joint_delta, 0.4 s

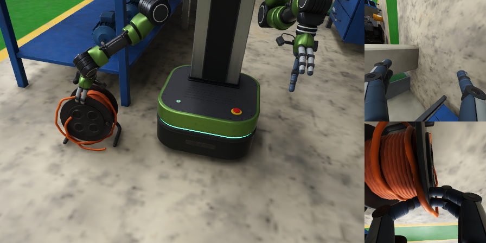R joints 44 3 63 -40 -84 -34, 282 -543 264, 5 -29 -95, 99 14 1, 3, tips 0 -6 126, 12 14 130, -12 14 132. L joints 15 -18 140 3 -112 -14, 429 280 604, 77 0 -64, -64 0 -77, 126, tips 0 75 145, 12 -74 147, -12 -74 147. Torso joints 280. Camera 1296 75 1042, -78 -13 -61, -21 98 7

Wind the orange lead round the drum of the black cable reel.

R485517461501499526497t500515488i500483491m500479489
